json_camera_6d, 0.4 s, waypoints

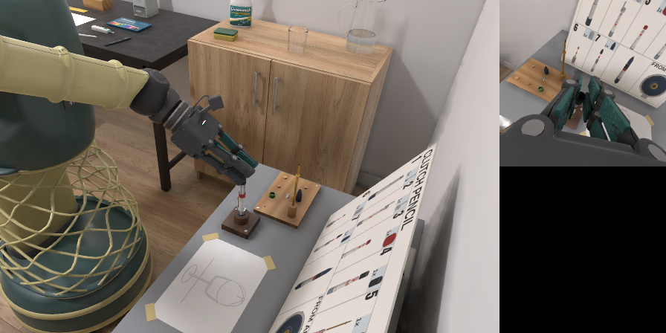R -14 5 774, 76 62 21, -26 58 -77, 13. Base. Camera 642, 4 -79 -62
{"arm": {"position": [-0.014, 0.005, 0.774], "rotation": [0.600, -0.525, -0.604, -0.261, 0.585, -0.768], "gripper": 0.013}, "base": [0.000, 0.000, 0.000]}

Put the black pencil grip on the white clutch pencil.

{"arm": {"position": [-0.014, 0.013, 0.780], "rotation": [0.600, -0.525, -0.604, -0.261, 0.585, -0.768], "gripper": 0.000}, "base": [0.000, 0.000, 0.000]}
